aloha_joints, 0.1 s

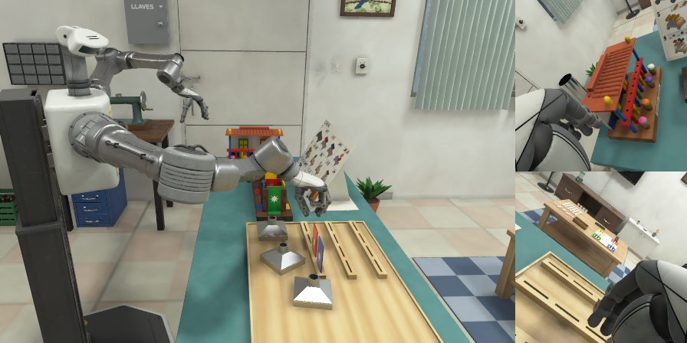R joints 46 87 -60 120 39 -62 83, 629 -451 138, 10 -3 -99, 93 -35 11, 19, tips 16 33 134, 26 68 136, 7 68 136, -11 43 71. L joints 92 96 -77 125 -104 74 -112, 512 332 266, 0 0 -100, -97 -26 0, 104, tips 9 10 133, 25 -112 135, 6 -113 135, -11 -113 131. Torso joints 694. Base. Camera 37 -1272 649, 42 84 -36, 90 -44 1
[1.597, 1.669, -1.339, 2.176, -1.811, 1.283, -1.947, 1.00, 0.009, 0.010, 0.133, 0.025, -0.112, 0.135, 0.006, -0.113, 0.135, -0.011, -0.113, 0.131, 0.801, 1.518, -1.041, 2.097, 0.687, -1.076, 1.453, 0.18, 0.016, 0.033, 0.134, 0.026, 0.068, 0.136, 0.007, 0.068, 0.136, -0.011, 0.043, 0.071, 0.694, 0.000, 0.000, 0.000]

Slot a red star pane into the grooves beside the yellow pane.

[1.597, 1.669, -1.340, 2.176, -1.812, 1.283, -1.947, 1.00, 0.009, 0.010, 0.133, 0.025, -0.112, 0.135, 0.006, -0.113, 0.135, -0.011, -0.113, 0.131, 0.760, 1.574, -1.032, 2.069, 0.704, -1.026, 1.449, 0.18, 0.016, 0.033, 0.134, 0.026, 0.068, 0.136, 0.007, 0.068, 0.136, -0.011, 0.044, 0.072, 0.694, 0.000, 0.000, 0.000]
